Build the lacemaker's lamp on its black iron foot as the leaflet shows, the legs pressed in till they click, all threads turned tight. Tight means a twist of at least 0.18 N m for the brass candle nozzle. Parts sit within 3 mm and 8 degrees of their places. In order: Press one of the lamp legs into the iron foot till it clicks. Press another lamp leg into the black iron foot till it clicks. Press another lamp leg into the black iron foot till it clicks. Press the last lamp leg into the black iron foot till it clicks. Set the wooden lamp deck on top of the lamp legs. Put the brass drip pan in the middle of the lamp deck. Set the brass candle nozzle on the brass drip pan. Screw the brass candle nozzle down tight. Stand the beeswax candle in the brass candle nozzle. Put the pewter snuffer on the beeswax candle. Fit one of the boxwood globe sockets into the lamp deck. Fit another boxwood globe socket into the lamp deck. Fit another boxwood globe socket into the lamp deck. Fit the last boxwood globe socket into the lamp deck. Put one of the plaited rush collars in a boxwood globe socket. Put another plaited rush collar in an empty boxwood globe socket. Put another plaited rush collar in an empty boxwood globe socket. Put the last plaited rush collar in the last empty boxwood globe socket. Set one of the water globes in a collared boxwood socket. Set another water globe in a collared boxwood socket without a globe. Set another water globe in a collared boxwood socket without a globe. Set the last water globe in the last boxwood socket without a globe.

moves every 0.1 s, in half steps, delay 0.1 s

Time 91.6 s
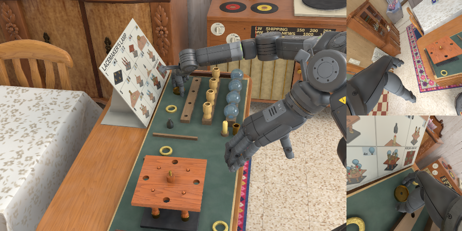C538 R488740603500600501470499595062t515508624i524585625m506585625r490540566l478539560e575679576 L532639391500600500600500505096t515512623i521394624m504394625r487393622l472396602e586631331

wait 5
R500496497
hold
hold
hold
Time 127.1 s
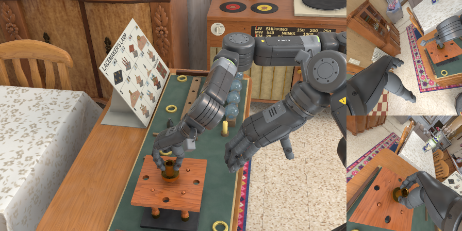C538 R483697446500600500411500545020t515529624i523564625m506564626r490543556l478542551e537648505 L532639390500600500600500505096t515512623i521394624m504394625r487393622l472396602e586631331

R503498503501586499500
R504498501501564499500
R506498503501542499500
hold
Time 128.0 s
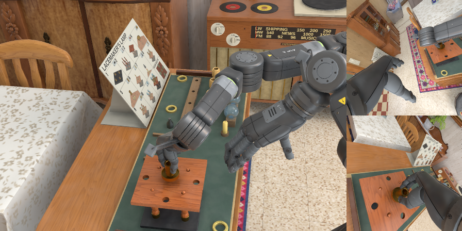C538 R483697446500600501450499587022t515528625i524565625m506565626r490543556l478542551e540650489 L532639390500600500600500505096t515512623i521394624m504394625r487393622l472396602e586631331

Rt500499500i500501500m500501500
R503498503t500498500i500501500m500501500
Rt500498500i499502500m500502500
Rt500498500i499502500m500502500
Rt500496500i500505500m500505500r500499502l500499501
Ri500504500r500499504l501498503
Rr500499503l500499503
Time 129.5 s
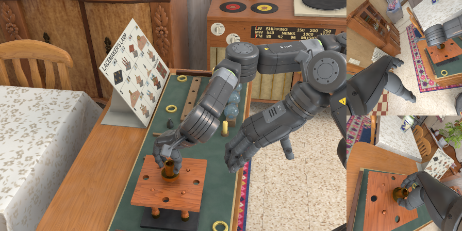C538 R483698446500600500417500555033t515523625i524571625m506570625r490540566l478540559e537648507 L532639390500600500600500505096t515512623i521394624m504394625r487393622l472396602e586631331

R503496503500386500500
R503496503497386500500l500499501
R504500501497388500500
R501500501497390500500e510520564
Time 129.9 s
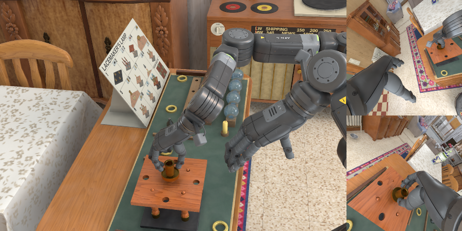C538 R483698446500600501402501483033t515523625i524571625m506570625r490540566l479539560e538649526 L532639390500600500600500505096t515512623i521394624m504394625r487393622l472396602e586631331

R501498501499396501500e508510542
R500496503497404500500
R500494503497408500500
R500500503499408499500
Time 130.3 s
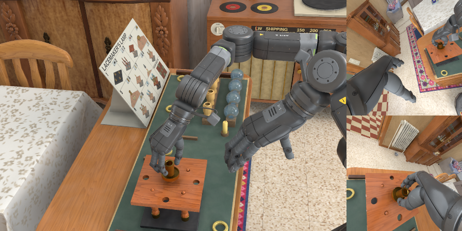C538 R483697446500600501435501424033t515523625i524571625m506570625r490540566l479539560e539653531 L532638390500600500600500505096t515512623i521394624m504394625r487393622l472396602e586630330

R500498500500408500500
R501498501499406501500
R501498501499410501500
R503498503499424501500
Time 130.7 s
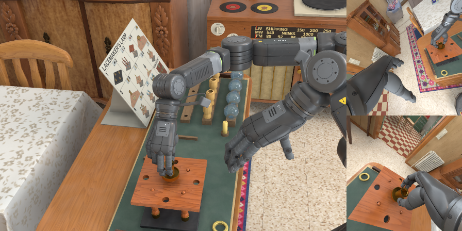C538 R483697446500600500491500400033t515523625i524571625m506570625r490540566l479539560e537658521 L532639390500600500600500505096t515512623i521394624m504394625r487393622l472396602e586630330

R504498501500444500500
R504498501500468500500
hold
hold
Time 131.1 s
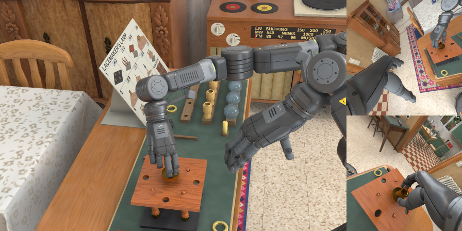C538 R483698445500600500524500403033t515523625i524571625m506570625r490540566l479539560e537657511 L532639390500600500600500505096t515512623i521394624m504394625r487393622l472396602e586630331

hold
hold
Rt500504500i500497500m500498500
Rt500506500i500495500m500496500
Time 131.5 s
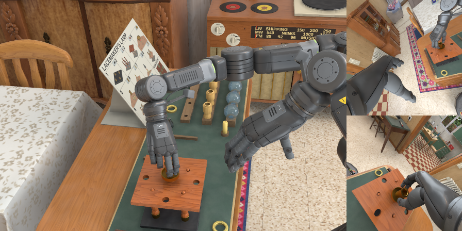C538 R483697446500600500524500403033t515523625i524571625m506570625r490540566l479539560e537657511 L532639390500600500600500505096t515512623i521394624m504394625r487393622l472396602e586630331

Ri500495500m500496500
Rt500503500i500495500m501496500
Rt500500499i500495500m501496500
Ri500495500m500496500
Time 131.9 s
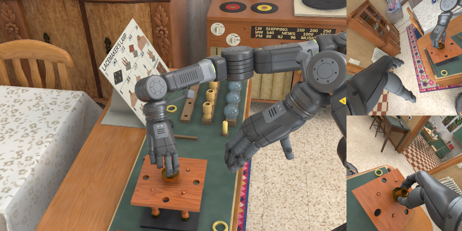C538 R483697446500600500524500403023t515527625i524565626m506566625r490540566l479539560e537657511 L532639390500600500600500505096t515512623i521394624m504394625r487393622l472396602e586630331

Rt500502500i500499500m499500500
Rt501510498i499498499m500498499r500500499l500500499
Rt501517496i499495498m500496498r500500497l501500497
Rt501517496i499493498m500494498
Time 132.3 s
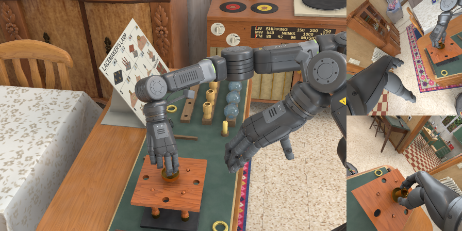C538 R483697446500600500524500403021t515527624i524563626m506564625r490540565l478539559e537657511 L532639390500600500600500505096t515512623i521394624m504394625r487393622l472396602e586630331

Rr500500497l501501497
Rt501515496i499492498m500493498r500500497l501501497
Rm500493497
Rt501516495r500500497l500500498
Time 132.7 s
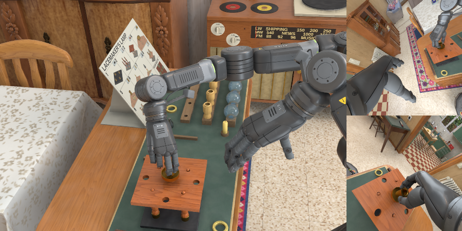C538 R483697446500600500524500403020t515529624i524563626m506564625r490540561l479540555e537657511 L532639390500600500600500505096t515512623i521394624m504394625r487393622l472396602e586630330

R503498503500502500500r500500497l500500498
R503498503500516500500t501517495l500500498
R503498503500536500500r500501497l500501498e501502550
R500498503500562500500i498492497
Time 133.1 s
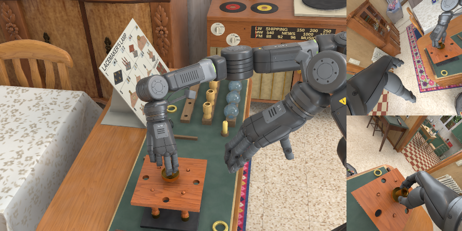C538 R483698446500600501514501401019t514529624i524563626m506564625r491540558l479540553e537657516 L532639390500600500600500505096t515512623i521394624m504394625r487393622l472396602e586630331

R500498503500580500500t503518495l500501499
R501496501499590501500r499501499l500501499
R501498501499592501500
R501498501499592501500e506460534
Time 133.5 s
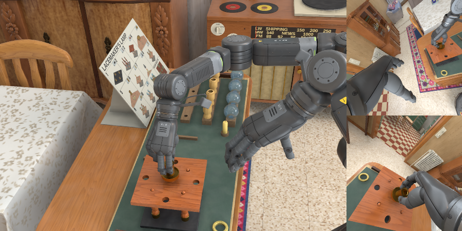C538 R483698446499600501458501409019t515529624i523563625m506564625r490542556l478541551e539655529 L532639390500600500600500505096t515512623i521394624m504394625r487393622l472396602e586631331

R501498501500592500500t503517495m499492497r500502499e501466510
R501498501500594500500
R501498501499600499500
R501498501500606500500
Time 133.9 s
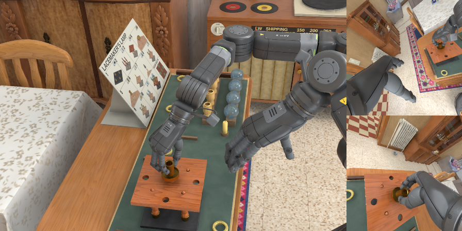C538 R483698446500600501413501451019t515529624i523563625m506564625r490543556l478541551e539649529 L532639390500600500600500505096t515512623i521394624m504394625r487393622l472396602e586631331

R501498501500612500500
R501498501500616500500e492484412
R501498504500618500500
R501498504503616500500
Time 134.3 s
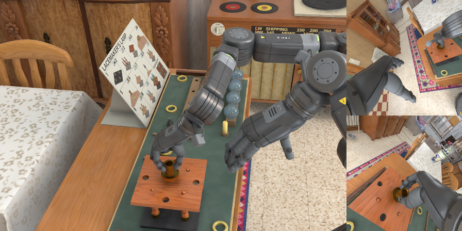C538 R483698446500600500403500524019t515529624i523563625m506564625r490543556l478541551e537646514 L532639390500600500600500505096t515512623i521394624m504394625r487393622l472396602e586631331

R503498503503608500500
R503498503501600499500e513504391
R503498503500580500500
R504498504500560500500
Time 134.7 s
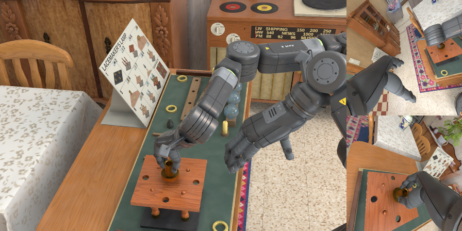C538 R482698446500600500438500579019t515529624i523563625m506564625r490543556l478541551e539647494 L532639390500600500600500505096t515512623i521394624m504394625r487393622l472396602e586631331

R504498504500534500500
hold
hold
hold
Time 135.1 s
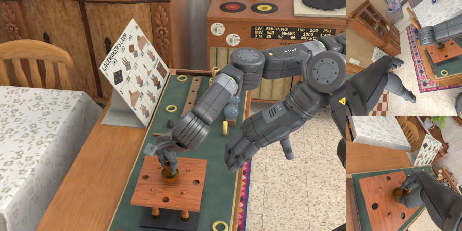C538 R483698446500600500451500587019t515529624i523563625m506563625r490543556l478541551e540648489 L532639390500600500600500505096t515512623i521394624m504394625r487393622l472396602e586631331

hold
Rt501514496i499493498m500495498
Rt500505499i500497499m500498499
Rt500499500i500501500m500501500
Rt500499500i500501500m500501500
Rt500498500i499502500m500502500
Rt500498500i500502500m500502500
Rt500496500i500505500m500504500r500499501l500500501
Rr500498504
Rm500503500r500499503l501498505
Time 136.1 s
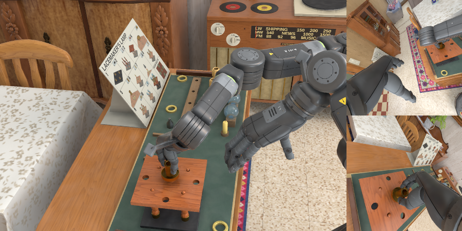C538 R483698446500600500451500587028t515524625i524568625m506568625r490543556l478541552e540648489 L532639390500600500600500505096t515512623i521394624m504394625r487393622l472396602e586631331

Rr500498506l500499503
R501498501500498500500m501501500r500499504l501497504
R501498501500484500500l501498503
R503496503500466500500r500500502
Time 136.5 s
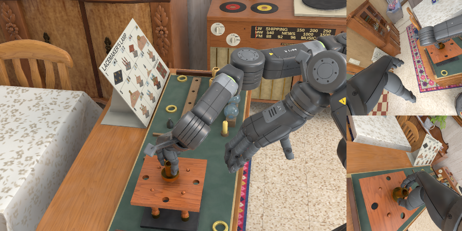C538 R483698446500600500450500586032t515523625i524570625m506570625r490541562l479539556e540648490 L532639390500600500600500505096t515512623i521394624m504394625r487393622l472396602e586631331

R501496504500442500500r500500502l500500502
R501496504500422500500r500500502
R503498503499404499500r500500502e490490600
R503498503499392499500r500500502l500501501
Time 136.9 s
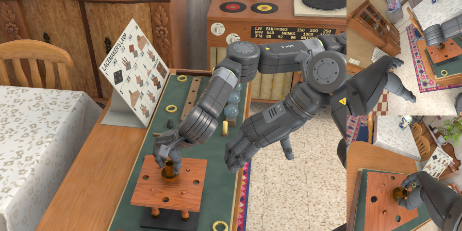C538 R482698446500600501419500558032t515523625i524570625m507570625r490540564l479538558e537647505 L532639390500600500600500505096t515512623i521394624m504394625r487393622l472396602e586631331

R503498503497386500500e501494606
R503498503499386501500
R503496503497388500500
R501498501497388500500e510520569
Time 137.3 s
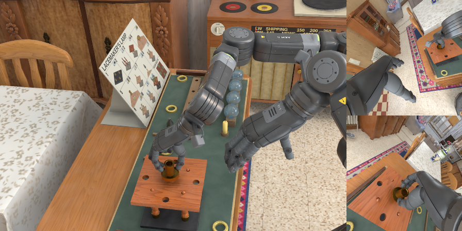C538 R483698446500600501401500487032t515523625i524570625m507570625r490540566l478539559e538647525 L532639390500600500600500505096t515512623i521394624m504394625r487393622l472396602e586631331

R500498503497394500500e510514550 Le500500500
R500498503497402500500
R500496503497408500500
R501498501497408500500
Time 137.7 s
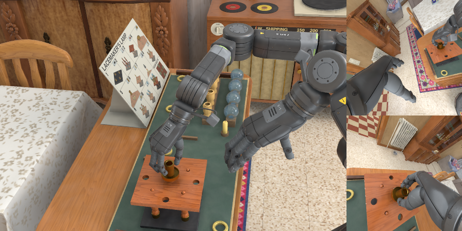C538 R483698446500600501433501426032t515523625i524570625m507570625r490540566l478539559e539651531 L532639390500600500600500505096t515512623i521394624m504394625r487393622l472396602e586631331

R501496501499408501500
R501498501500408500500
R501498501500408500500
R503498500499422499500
